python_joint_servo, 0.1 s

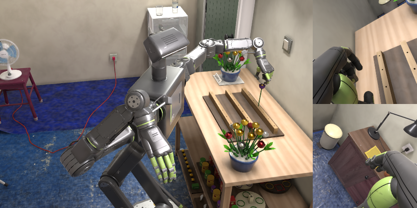R joints 92 113 -34 129 -82 112 -133, 199 -459 434, -1 -1 -100, 82 -57 0, 96, tips 15 -12 123, 21 106 124, 4 106 125, -13 107 122, -28 104 102. L joints 110 80 -111 56 130 -80 -73, 427 583 242, 0 -3 -100, -70 71 -2, 28, tips 16 -17 107, 16 -77 107, 7 -43 74, -10 -40 66, -21 -39 60. Torso joints 452. Base. Camera 472 -1177 1149, -31 79 -53, 93 36 -2
right.servo_j([1.613, 1.972, -0.589, 2.253, -1.433, 1.957, -2.313])
right.gripper.move(0.096)
right.move_thumb(0.015, -0.012, 0.123)
right.move_index(0.021, 0.106, 0.124)
right.move_middle(0.004, 0.106, 0.125)
right.move_ring(-0.013, 0.107, 0.122)
right.move_little(-0.028, 0.104, 0.102)
left.servo_j([1.926, 1.404, -1.938, 0.972, 2.267, -1.396, -1.279])
left.gripper.move(0.028)
left.move_thumb(0.016, -0.017, 0.107)
left.move_index(0.016, -0.077, 0.107)
left.move_middle(0.007, -0.043, 0.074)
left.move_ring(-0.010, -0.040, 0.066)
left.move_little(-0.021, -0.039, 0.060)
torso.move(0.452)
base.move(0.000, 0.000, 0.000)

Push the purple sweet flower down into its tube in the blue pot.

right.servo_j([1.604, 1.958, -0.569, 2.242, -1.432, 1.972, -2.311])
left.servo_j([1.935, 1.315, -2.101, 0.751, 2.395, -1.387, -1.399])
left.move_thumb(0.017, -0.017, 0.106)
left.move_ring(-0.010, -0.041, 0.066)
left.move_little(-0.021, -0.039, 0.059)
torso.move(0.448)
